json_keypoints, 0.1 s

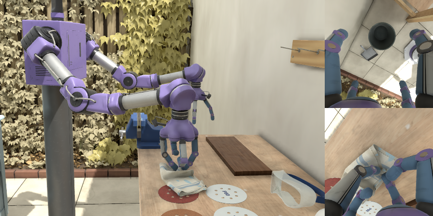R 679 -525 899, 0 0 -100, 97 26 0, 11, tips 0 -7 177, 34 0 133, 0 24 179, -34 0 132. L 737 258 892, 0 0 -100, 0 -100 0, 195, tips 0 110 179, 110 0 179, 0 -110 179, -110 0 179. Camera 717 -1598 1354, -9 97 -22, 99 10 3
{"right": {"points": [678.8, -524.7, 1019.5, 664.1, -529.1, 899.4, 694.3, -521.1, 899.5], "thumb": [0.0, -7.3, 177.2], "index": [34.1, -0.2, 132.8], "middle": [-0.1, 23.5, 178.9], "ring": [-34.5, -0.2, 132.3]}, "left": {"points": [736.5, 258.3, 1012.3, 736.6, 150.7, 892.2, 736.7, 366.1, 892.4], "thumb": [0.0, 109.8, 178.8], "index": [109.9, 0.0, 178.8], "middle": [0.0, -109.9, 178.8], "ring": [-109.9, 0.0, 178.8]}}

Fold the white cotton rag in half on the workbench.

{"right": {"points": [678.9, -524.9, 1018.9, 665.3, -528.7, 898.9, 692.7, -521.5, 898.9], "thumb": [0.0, -7.2, 177.1], "index": [34.1, -0.2, 133.1], "middle": [0.0, 18.9, 178.7], "ring": [-34.7, -0.3, 132.0]}, "left": {"points": [736.4, 258.2, 1012.2, 736.5, 150.7, 892.1, 736.6, 366.1, 892.4]}}
